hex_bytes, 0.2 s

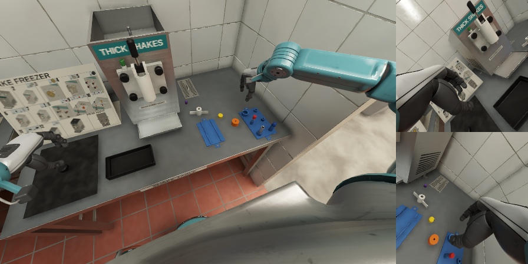R 194 408 477, 0 100 0, -17 0 99, 28, tips 15 17 124, 16 76 126, 7 44 74. L -392 377 186, -6 95 31, 17 31 -93, 36, tips 16 -21 124, 24 -72 125, 6 -72 125. Base. Camera 1345, 0 82 57, 100 0 0

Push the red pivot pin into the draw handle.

64D7CE989802801857B52800800800800800800800800800800800800800800800A0F800800800800800800800800800800800800
